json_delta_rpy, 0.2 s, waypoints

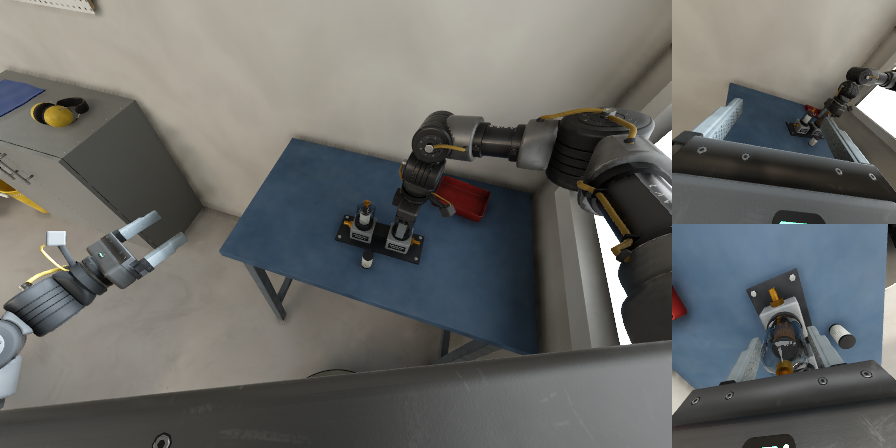R 536 -233 111, 0 0 -100, -85 52 0, 63. L 459 304 283, 71 -70 -7, -67 -70 24, 110. Camera 121 -6 756, 55 -5 -83, -9 -100 0

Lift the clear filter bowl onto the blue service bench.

{"right": {"position": {"x": 0.1, "y": 0.1, "z": -0.2}, "rotation": {"roll": 0.0, "pitch": 0.0, "yaw": -31.0}}, "left": {"position": {"x": -0.1, "y": 0.1, "z": 0.0}}}
